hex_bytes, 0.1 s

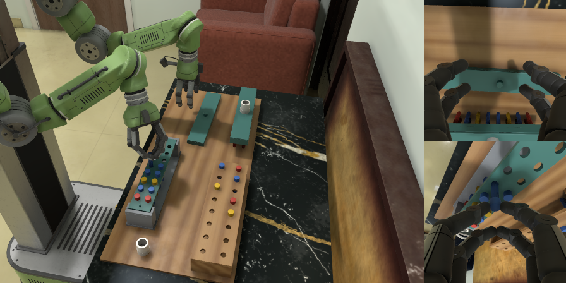R -142 748 737, 21 91 -37, 87 0 49, 11, tips 18 -13 147, 18 14 147, -18 8 144, -18 -6 144. L -54 774 1043, 0 100 0, 18 0 98, 71, tips 18 43 146, 18 -43 146, -18 -43 146, -18 43 146. Base. Camera 1597, 2 69 73, 100 -4 0

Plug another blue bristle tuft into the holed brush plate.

834801872800800800FFF8008008008008008008008008008008008008008008008008008006FF800800800800800800800800800800800800800800800
